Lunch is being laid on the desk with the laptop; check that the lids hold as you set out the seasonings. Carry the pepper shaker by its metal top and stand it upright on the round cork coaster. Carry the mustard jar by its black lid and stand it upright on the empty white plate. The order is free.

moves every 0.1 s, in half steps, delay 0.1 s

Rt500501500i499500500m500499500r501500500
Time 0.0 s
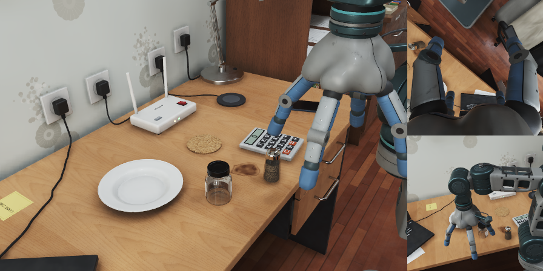C531 R543573365500600500440500420160t500407658i593500658m500593658r407500658e601512409

R500504509t500512500i488500500m500488500r512500500
R498508523
R494518546t500511500i489500500m500489500r511500500
R492528567t500510499i490500499m500490499r510500499
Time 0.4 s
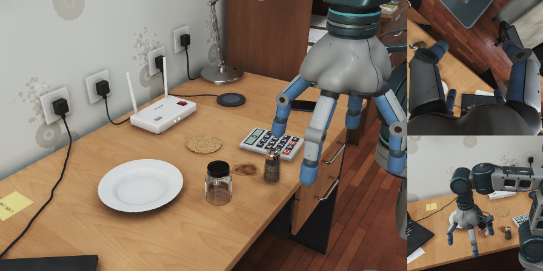C531 R543574368500600500440500420146t500418658i583500658m500583658r417500658e601512410

R492534585t500511500i489500500m500489500r510500500
R491538597t500511500i489500500m500489500r511500500
R491540601t500512500i489500500m500489500r511500500
R489542602t500511500i489500500m500489500r511500500
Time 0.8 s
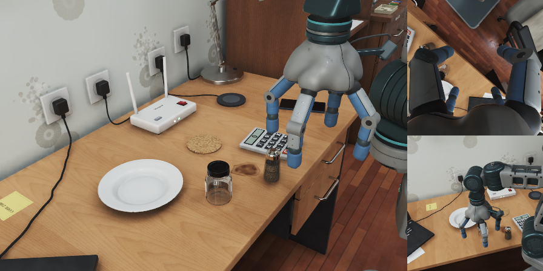C531 R541582387500600500440500420122t500430658i571500658m500571658r428500658e605512417

R489542602t500511500i489500500m500489500r511500500
R489542602t500512500i489500500m500489500r511500500
R490542604t500512500i489500500m500489500r511500500
R490542604t500512500i489500500m500489500r511500500
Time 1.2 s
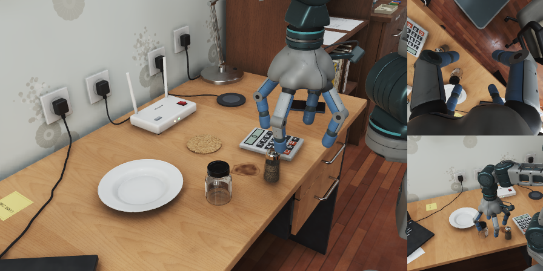C531 R539592411500600499441500420091t500447658i557500658m500557658r443500658e608512424

R489544602t500512500i488500500m500488500r512500500
R490546599t500505500i488500500m500488500r512500500
R490550590t500506500i494500500m500494500r506500500
R492556576i494500500m500494500r506500500
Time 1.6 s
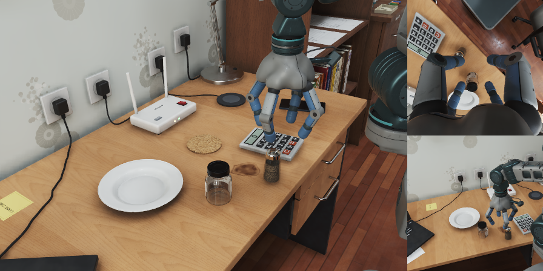C531 R537601430501600499441500420070t500456658i545500658m500545658r454500658e605511427

R494552555t500504499i495500499m500495499r505500499
R497542529t500508498i487500497m500487497r513500497
R498526510t500500499i498500500m500498500r502500500
Rt500498500
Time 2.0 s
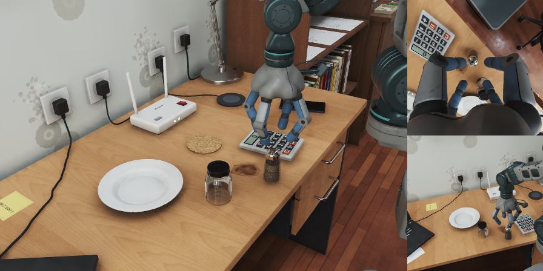C531 R536611440500600500440500420053t500464656i536500656m500536656r464500656e598511431

R500502500t500496501r496500501
hold
Ri501500500m500501500
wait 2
R502508504
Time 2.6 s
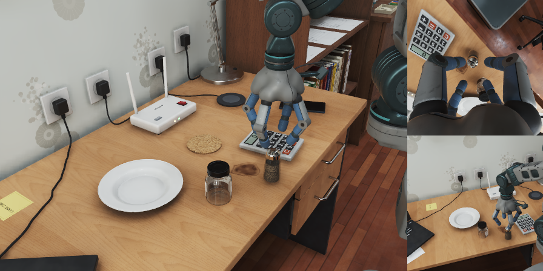C531 R536611440500600500440500420061t500459657i540500658m500540658r460500658e598511431

R502520508i498500500m500498500r501500500
R503536510t500504499i493500498m500493498r506500498
R505546509t500504500i495500500m500495500r505500500
R503546505t500504500i496500500m500496500r505500500
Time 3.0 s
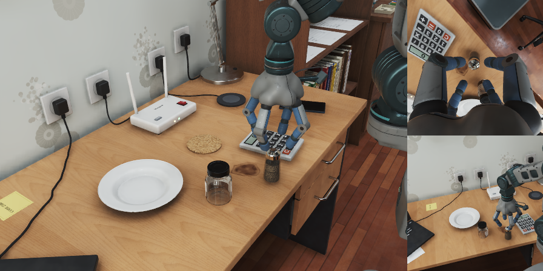C531 R536615441500600500440500420059t500460657i538500657m500538657r461500657e596511432

R502538504t500503501i497500501m500497501r503500501
R501528502t500504500i496500500m500496500r504500500
R500520500t500505500i496500500m500496500r504500500
Rt500502499i498500499r502500499
